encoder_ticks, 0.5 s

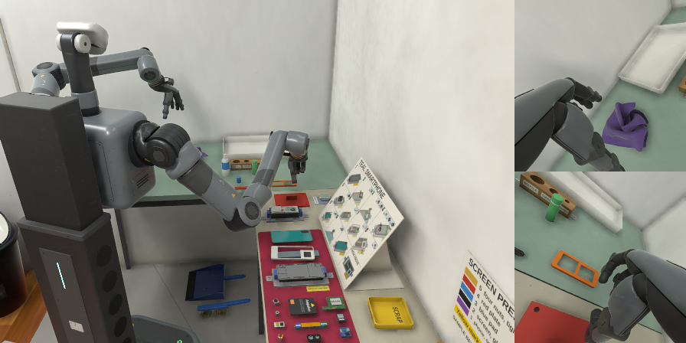R joints 7 38 12 101 45 -77 -12, 559 -454 60, 0 -3 -100, 98 20 -1, 25, tips 17 18 107, 27 75 108, 6 44 75, -13 40 66. L joints 91 62 -72 96 -107 74 -123, 601 78 267, 0 0 -100, -100 0 0, 96, tips 17 13 122, 29 -106 123, 6 -107 125, -18 -107 121. Torso joints 574. Base. Camera -794 -786 792, 84 30 -45, 33 -94 -2
2132,2478,2186,3199,2555,1169,1912,25,17,18,107,27,75,108,6,44,75,-13,40,66,3085,2748,1234,3138,830,2890,652,96,17,13,122,29,-106,123,6,-107,125,-18,-107,121,574,0,0,2048

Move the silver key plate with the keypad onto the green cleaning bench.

1914,2458,2348,3369,2659,1135,1840,23,17,19,108,26,74,109,6,44,75,-13,40,65,3086,2748,1234,3138,829,2890,652,96,17,13,122,29,-106,123,6,-107,125,-18,-107,121,574,0,0,2048
